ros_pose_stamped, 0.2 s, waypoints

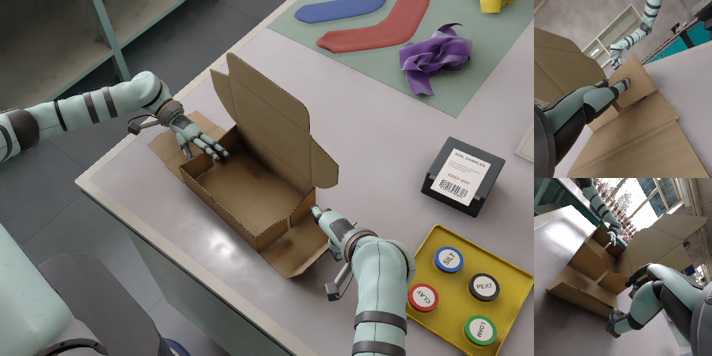R 500 -192 76, 10 30 -95, 31 90 32, 29, tips 13 10 91, 13 68 92, 5 37 62. L 488 155 -1, -7 -54 -84, -17 84 -52, 39, tips 56 -75 73, 27 -123 78, 5 -130 85. Base. Camera 139 -480 924, 37 44 -82, 71 -70 -6
right_pose: {position: {x: 0.5003, y: -0.1921, z: 0.0757}, orientation: {x: 0.162, y: 0.974, z: 0.159, w: 0.025}}
right_gripper: {position: 0.0294}
right_thumb: {thumb_x: 0.0128, thumb_y: 0.0104, thumb_z: 0.0906}
right_index: {index_x: 0.0129, index_y: 0.0676, index_z: 0.0917}
right_middle: {middle_x: 0.0054, middle_y: 0.0371, middle_z: 0.0620}
left_pose: {position: {x: 0.4876, y: 0.1551, z: -0.0013}, orientation: {x: 0.074, y: -0.956, z: 0.276, w: 0.059}}
left_gripper: {position: 0.0389}
left_thumb: {thumb_x: 0.0561, thumb_y: -0.0748, thumb_z: 0.0729}
left_index: {index_x: 0.0274, index_y: -0.1227, index_z: 0.0781}
left_middle: {middle_x: 0.0052, middle_y: -0.1298, middle_z: 0.0846}
base: {forward: 0.0000, left: 0.0000, turn_left: 0.000}

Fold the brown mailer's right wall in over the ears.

right_pose: {position: {x: 0.5026, y: -0.1686, z: 0.0861}, orientation: {x: 0.163, y: 0.981, z: 0.106, w: 0.014}}
right_gripper: {position: 0.0289}
right_thumb: {thumb_x: 0.0129, thumb_y: 0.0106, thumb_z: 0.0903}
right_index: {index_x: 0.0130, index_y: 0.0672, index_z: 0.0918}
right_middle: {middle_x: 0.0054, middle_y: 0.0371, middle_z: 0.0622}
left_pose: {position: {x: 0.4868, y: 0.1551, z: -0.0068}, orientation: {x: 0.076, y: -0.958, z: 0.270, w: 0.063}}
left_gripper: {position: 0.0359}
left_thumb: {thumb_x: 0.0577, thumb_y: -0.0742, thumb_z: 0.0720}
left_index: {index_x: 0.0294, index_y: -0.1191, index_z: 0.0825}
left_middle: {middle_x: 0.0022, middle_y: -0.1264, middle_z: 0.0880}
base: {forward: 0.0000, left: 0.0001, turn_left: 0.000}
